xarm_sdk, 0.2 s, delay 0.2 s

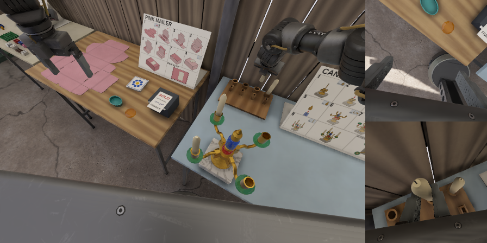R 773 -332 154, 53 -37 -77, -57 -82 0, 20. L 474 421 314, 0 0 -100, 0 -100 0, 110. Base. Camera 120 9 633, 54 7 -84, 12 -99 0
right.set_servo_cartesian([773.2, -331.5, 153.9, -179.9, -39.9, -34.9])
right.set_gripper_position(152)
left.set_servo_cartesian([474.4, 421.4, 314.4, -180.0, 0.0, 0.0])
left.set_gripper_position(850)
base.move(0.0, 0.0, 0.0)

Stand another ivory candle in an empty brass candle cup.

right.set_servo_cartesian([712.3, -311.8, 178.1, -180.0, -39.4, -8.2])
right.set_gripper_position(0)
left.set_servo_cartesian([474.0, 421.5, 314.5, -180.0, 0.0, 0.0])
